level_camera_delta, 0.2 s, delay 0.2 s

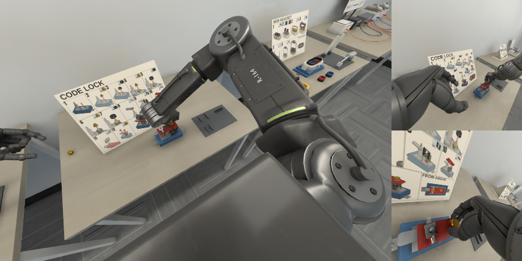R -120 517 396, 0 100 0, 25 0 97, 18, tips 12 23 104, 20 54 106, 4 55 105, -8 36 47, -18 35 43. L -417 319 168, 75 64 15, 19 0 -98, 25, tips 13 -14 104, 13 -66 106, 5 -36 62, -9 -34 56, -18 -33 50. Base. Camera 618, 0 83 56, 100 0 0

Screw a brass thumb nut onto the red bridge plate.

R490499487500494500504t500498500i500502500m500503499r500500500l500500500 L500500500500500500501t500500500m500500500r500500499l500500500 B500500500
